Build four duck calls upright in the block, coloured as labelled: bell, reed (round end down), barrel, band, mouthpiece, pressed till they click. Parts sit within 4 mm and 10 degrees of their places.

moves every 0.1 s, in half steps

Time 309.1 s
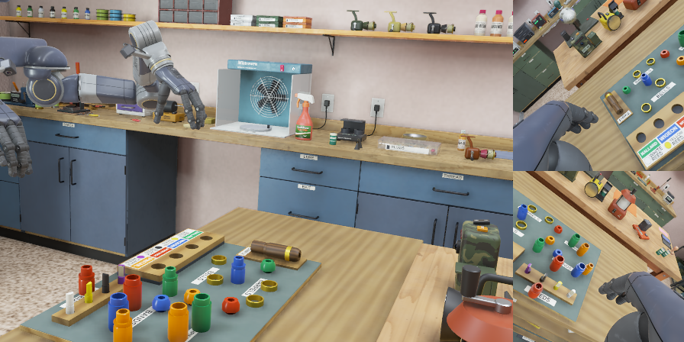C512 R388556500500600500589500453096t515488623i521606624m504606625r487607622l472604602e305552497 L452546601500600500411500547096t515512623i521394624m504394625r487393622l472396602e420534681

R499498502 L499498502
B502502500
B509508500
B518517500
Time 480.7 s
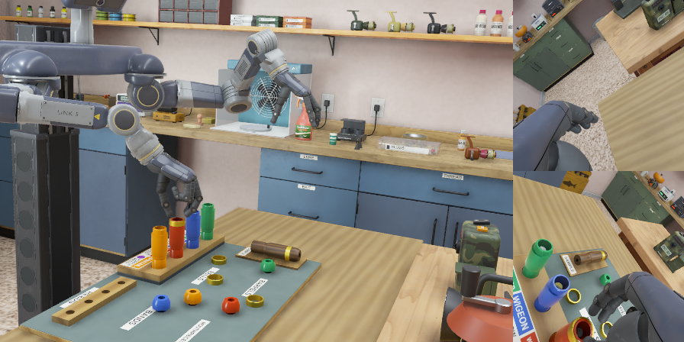C512 R463588550504600501598496520030t515525624i524569625m506569626r490540566l478539560e364529513 L529546640499600500405499531096t515512623i521394624m504394625r487393622l472396602e484537711

R552500456501508503500e546508500
R565518445501510503500e553520500
R568532443499510502500e557526502
R562550448500508500500e557534505
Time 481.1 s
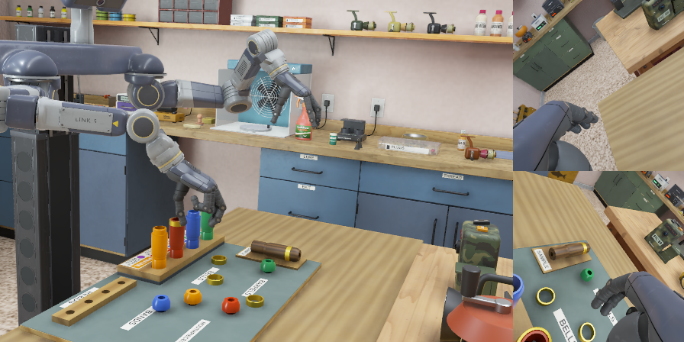C512 R476591539502600501599498513046t515516624i524577625m506577626r490540566l478539560e374532514 L529546640499600500405499531096t515512623i521394624m504394625r487393622l472396602e484537711

R552566456500508500500
R536580469497508501500
R522584481497508501500
R511568491498508499500e522534508
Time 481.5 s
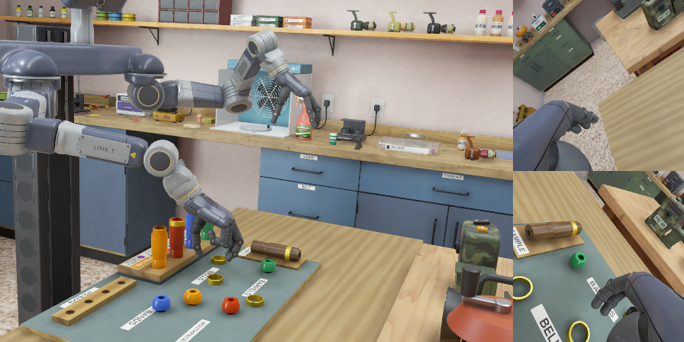C512 R485608532500600501600499507046t515516624i524577625m506577626r490540566l478539560e383542515 L529546640499600500405499531096t515512623i521394624m504394625r487393622l472396602e484537711

R502544497498506499500e514516505
R499520502500504500500
R497506501500502500500
hold
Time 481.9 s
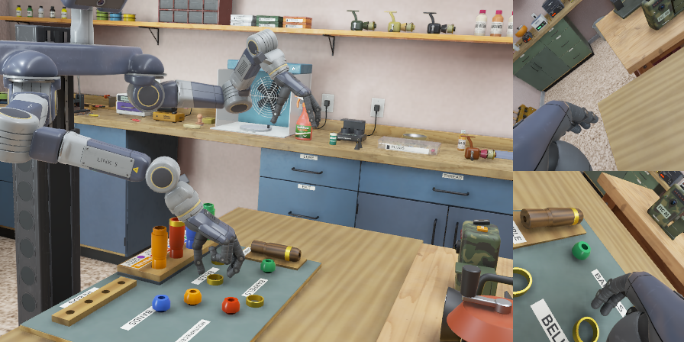C512 R486614531500600500600500504046t515516624i524577625m506577626r490540566l478539560e385544516 L529546640499600500405499531096t515512623i521394624m504394625r487393622l472396602e484537711

R497498501
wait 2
R497514501t500506500i500495500m500494500
R497528501
R499522502i500495500m500494500
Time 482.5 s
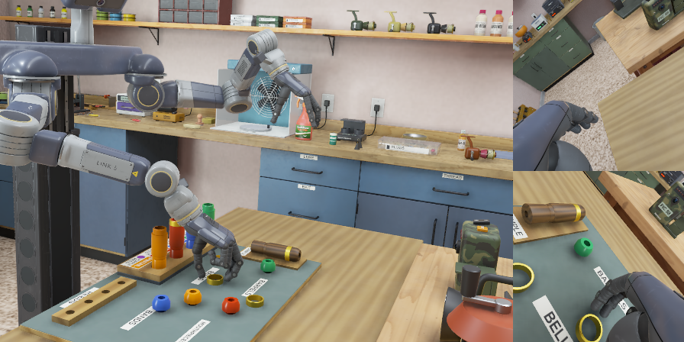C512 R486616531500600500600500504041t515519624i524575625m506574626r490540566l478539560e385546516 L529546640499600500405499531096t515512623i521394624m504394625r487393622l472396602e484537711

Rt500504500i500495500m500494500
Rt500504500i500495500m500494500
Ri500495500m500494500
Rt500500499i500495500m500499499
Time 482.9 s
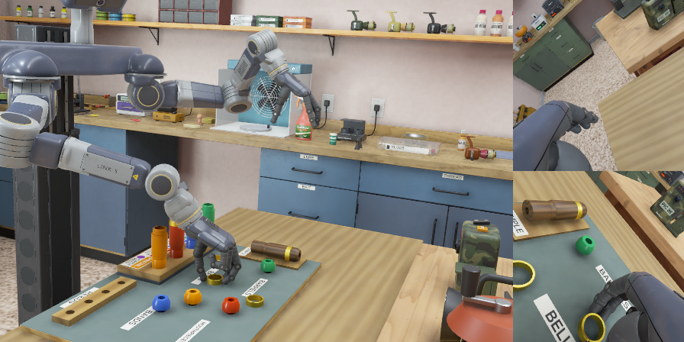C512 R486618531501600500600499504031t515522625i524569625m506568626r490540566l478539560e385547516 L529546640499600500405499531096t515512623i521394624m504394625r487393622l472396602e484537711

R497500501t500505499i500499500m500497499l501500499
Rt501513498i499497499m500495498r500501498l501500497
Rt502519496i499494498m500492497r500500497
Rt502519496i499493498m500492497r500500497
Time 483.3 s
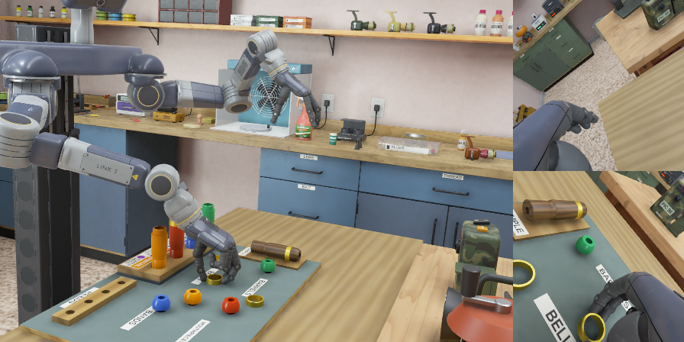C512 R486618531500600500600500504029t515524624i524568625m506567626r490540564l479539558e385547516 L529546640499600500405499531096t515512623i521394624m504394625r487393622l472396602e484537711

Ri499491498m500490497r500500497l501500497
R499496502r500500497
R499480502r500500497
R496460502r500500497l500500498
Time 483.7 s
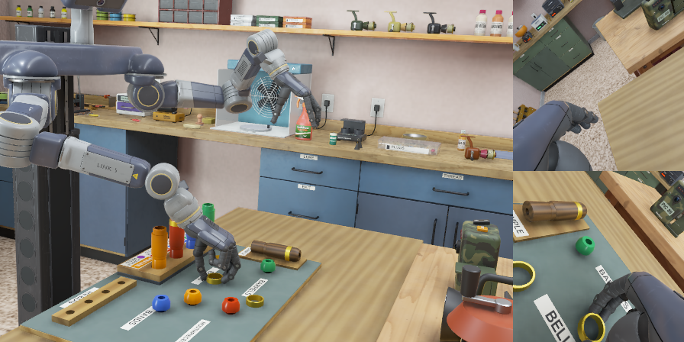C512 R486616531500600500600500504029t515524625i524568625m506567626r490540561l479539555e385546516 L529546640499600500405499531096t515512623i521394624m504394625r487393622l472396602e484537711

R490430500e490458493
R481406504t501519495r500501497l500500498e481446492
R464400507e465444491 Le503498499
R447408507e450448492
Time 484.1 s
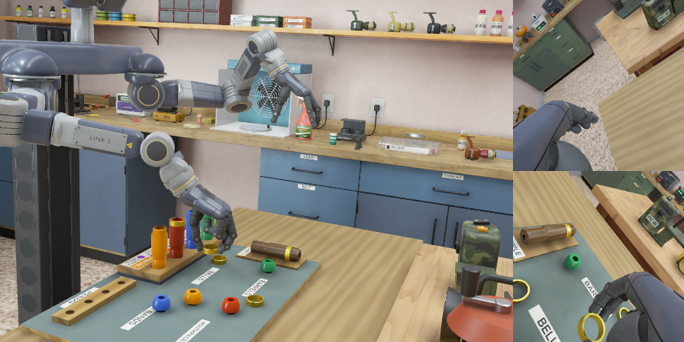C512 R482598532501600500600499504028t515524624i524568625m506567626r491541558l479539553e379535514 L529546640499600500405499531096t515512623i521394624m504394625r487393622l472396602e484536711

R424430511r499501499l500501499e431458494
R409450513e415468497
R403470514e411480502
R408486514r500501499l500501499e415488507
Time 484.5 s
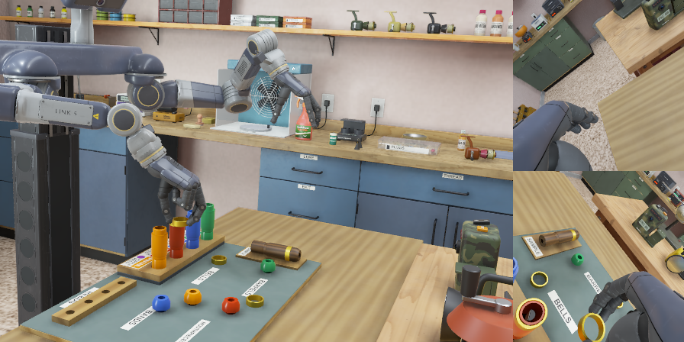C512 R463587534501600500600499504028t515524624i524568625m506567626r490541557l479540552e361527514 L529546640499600500405499531096t515512623i521394624m504394625r487393622l472396602e484537711

R434502511e444498508
R467514506
R488514504
hold
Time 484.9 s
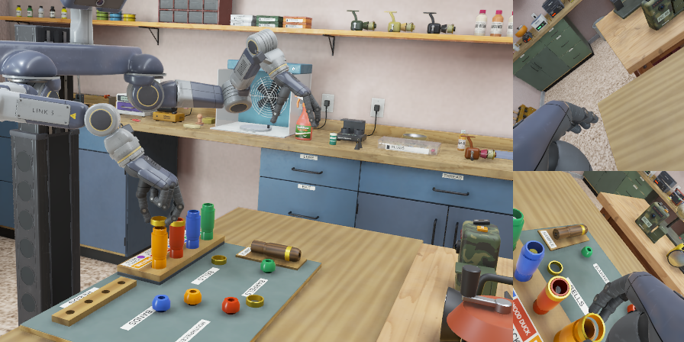C512 R454588536501600500600499504028t515524624i524568625m506567626r490542556l478541551e352528515 L529546640499600500405499531096t515512623i521394624m504394625r487393622l472396602e484537711

hold
hold
hold
hold
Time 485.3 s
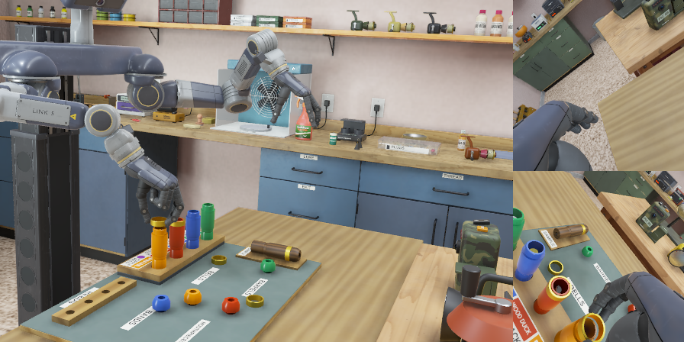C512 R454588536501600500600499504028t515524624i524568625m506567626r490542556l478541551e352528515 L529546640499600500405499531096t515512623i521394624m504394625r487393622l472396602e484537711

R501498498498500499500
R504500498497500498500
R502506501
R499512502
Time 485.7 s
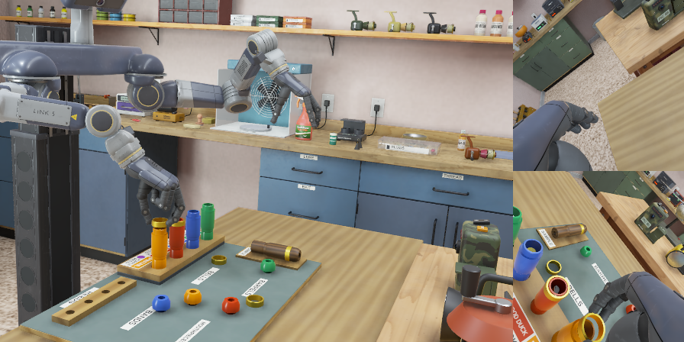C512 R455589535501600499600499504028t515524624i524568625m506567626r490542556l478541551e353528515 L529546640499600500405499531096t515512623i521394624m504394625r487393622l472396602e484537711

R497512501
R499512502
R499504502
R497498501
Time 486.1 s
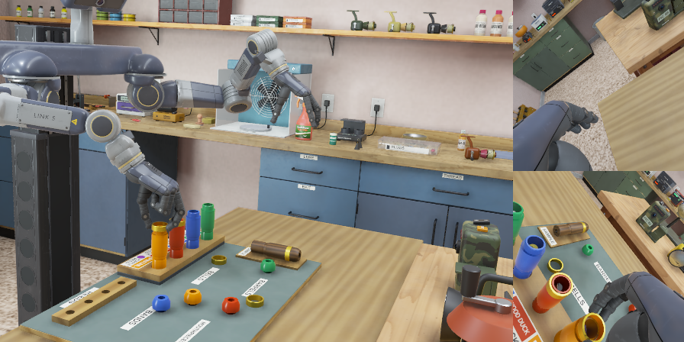C512 R455591535502600499600499504028t515524624i524568625m506567626r490542556l478541551e353529515 L529546640499600500405499531096t515512623i521394624m504394625r487393622l472396602e484537711

hold
R499498502
hold
hold
Rt501514497i499494498m500493497r500501500
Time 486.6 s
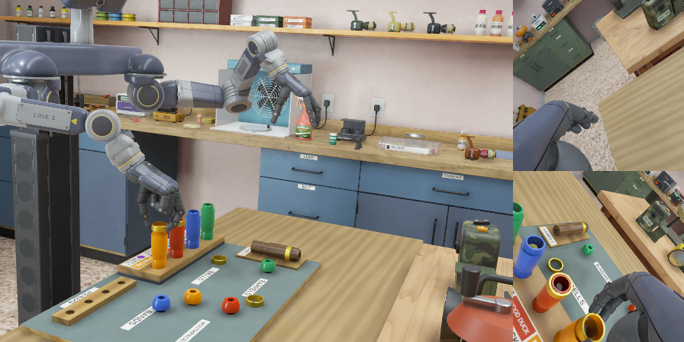C512 R455591535501600499600499504028t515524624i524568625m506567626r490542556l478541551e353529515 L529546640499600500405499531096t515512623i521394624m504394625r487393622l472396602e484537711

Rt500505499i500498499m500497499
Rt500499500i500501500m500501500r500499500
Rt500498500i500502500m500502500r500499500
Rt500497500i500503500m500503500
Rt500496500i500504500m500504500
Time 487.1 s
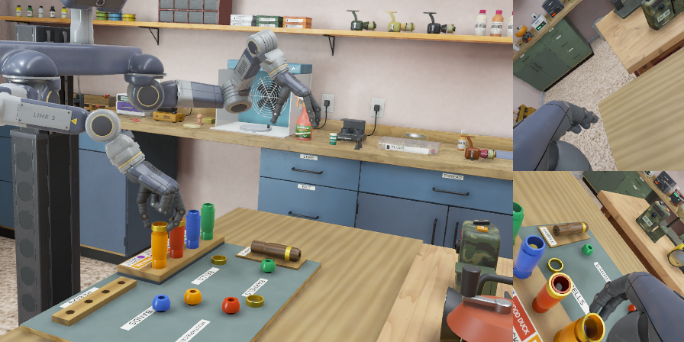C512 R455591535501600499600499504034t515521625i524570625m506569626r490542556l478541551e353529515 L529546640499600500405499531096t515512623i521394624m504394625r487393622l472396602e484537711

Ri500504500m500506500r500500503l500500503
Rt500499500m500504499r500499504l500499503
R497496501t500501500r500499508l501498506
R496482502501500498500l500499504
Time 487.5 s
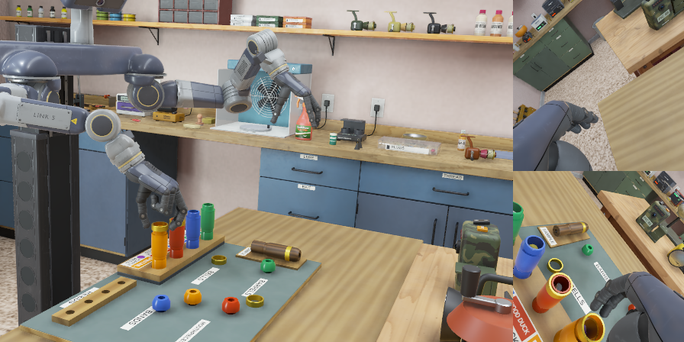C512 R455591535501600499600499504040t515519625i524574625m506574625r490541561l478540554e353529515 L529546640499600500405499531096t515512623i521394624m504394625r487393622l472396602e484537711

R494472501503500495500l500500503
R494478501r500500502l500500502e493494503
R497490501e502490501
R499496502e503496499
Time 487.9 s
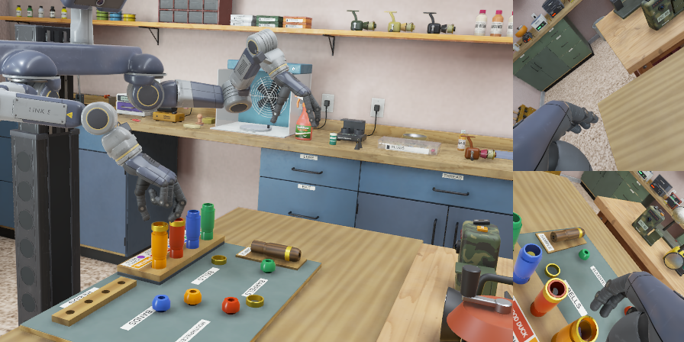C512 R454587535504600500600496504040t515520625i524574625m506574625r490541565l478539558e351528515 L529546640499600500405499531096t515512623i521394624m504394625r487393622l472396602e484537711

Rr500500501l501500501
hold
Rt500505500i500496500m500496500
Rt500512500i500488500m500489500
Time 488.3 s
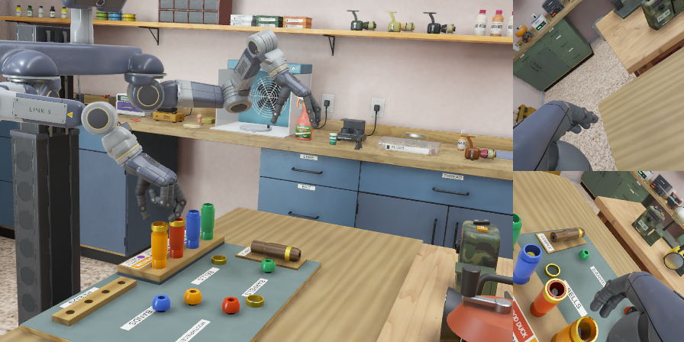C512 R454587535504600500600496504035t515522625i524572625m506572625r490541566l479539559e351528515 L529546640499600500405499531096t515512623i521394624m504394625r487393622l472396602e484537711

Rm500489500
Rt500505499i499498500m500498500r500500499
Rt500502500i499498500m500498500r500499500
Rt500503499i499497500m500498500
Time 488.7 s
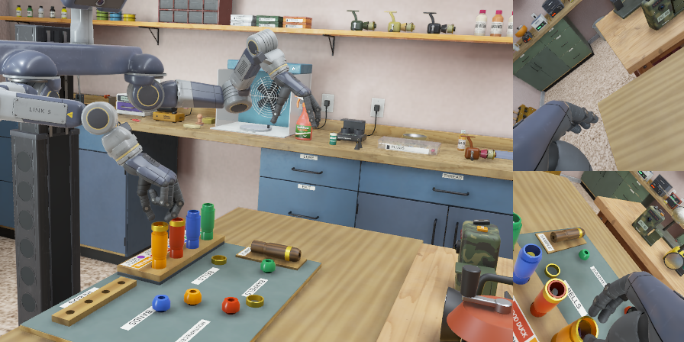C512 R454587535504600500600496504020t515530624i523565626m506565625r490540566l479539559e351528515 L529546640499600500405499531096t515512623i521394624m504394625r487393622l472396602e484537711

Rt501509497i499493498m500494498r500500498l500500498
Rt500501500i500499500m500499500r500501500l500500501
Rt500505499i500498499m500498499r500501499l500500499
Rt499496502i501502501m500501501r500500501l500500501
Rt500501500i500499500m500498500
Rt500496501i501502501m500501501
hold
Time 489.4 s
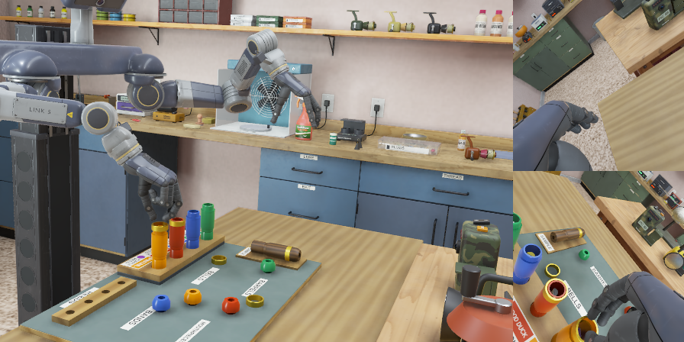C512 R454587535504600500600496504013t515533624i524561625m506562625r490540566l479539559e351528515 L529546640499600500405499531096t515512623i521394624m504394625r487393622l472396602e484537711

R499500502
R499504502
R499510502
R497514501
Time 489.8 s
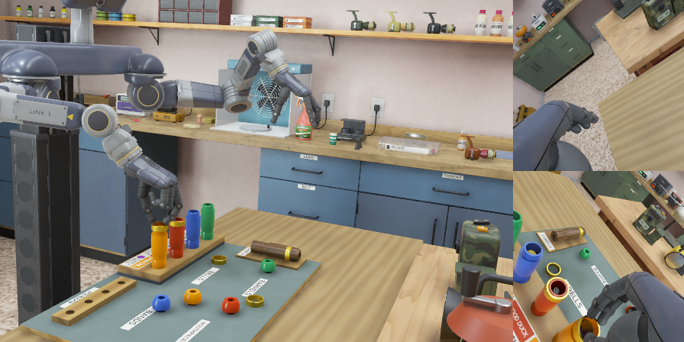C512 R454588535503600500600497504016t515532624i524562626m506562625r490540566l479539559e351528515 L529546640499600500405499531096t515512623i521394624m504394625r487393622l472396602e484537711

R497514501
R497514501
R497518501
R496520499i499500500
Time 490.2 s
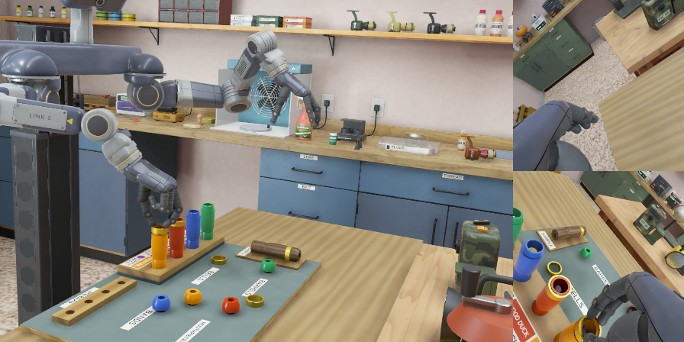C512 R455590536504600500600496504015t515532624i524562625m506562625r490540566l479539559e351530515 L529546640499600500405499531096t515512623i521394624m504394625r487393622l472396602e484537711

R496520499
R496522499t500499500
R496524499i500501500
R496526499
